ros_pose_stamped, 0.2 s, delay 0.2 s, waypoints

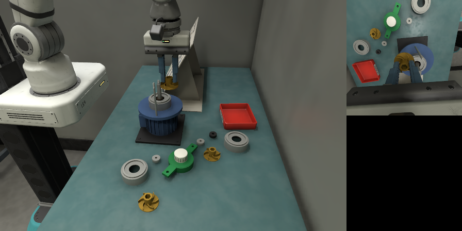R 477 -71 225, 0 1 -100, -100 -1 0, 22. Base. Camera 581 -628 491, -14 81 -57, 99 15 -3
pose: {position: {x: 0.4772, y: -0.0708, z: 0.2250}, orientation: {x: -0.712, y: 0.702, z: 0.005, w: 0.001}}
gripper: {position: 0.0217}
base: {forward: 0.0000, left: 0.0000, turn_left: 0.000}

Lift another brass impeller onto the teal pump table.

pose: {position: {x: 0.5370, y: -0.1326, z: 0.1650}, orientation: {x: -0.712, y: 0.703, z: -0.003, w: 0.001}}
gripper: {position: 0.0005}
base: {forward: 0.0004, left: 0.0000, turn_left: 0.001}
